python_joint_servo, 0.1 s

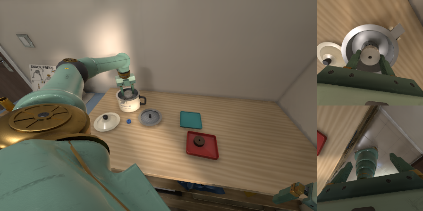R joints 104 41 -103 122 -117 96 -130, 382 -152 189, 0 0 -100, 0 -100 0, 110. L joints 76 77 -85 55 121 -92 75, 391 676 109, -1 1 -100, 94 -34 -1, 53. Torso joints 383. Base. Head 48 42. Camera 107 62 577, 50 55 -67, 74 -67 0
right.servo_j([1.812, 0.721, -1.800, 2.127, -2.048, 1.682, -2.261])
right.gripper.move(0.110)
left.servo_j([1.325, 1.345, -1.483, 0.961, 2.112, -1.599, 1.307])
left.gripper.move(0.053)
torso.move(0.383)
base.move(0.000, 0.000, 0.000)
head.move(0.836, 0.731)

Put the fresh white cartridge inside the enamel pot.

left.servo_j([1.310, 1.342, -1.485, 0.955, 2.111, -1.580, 1.296])
left.gripper.move(0.041)
head.move(0.834, 0.732)
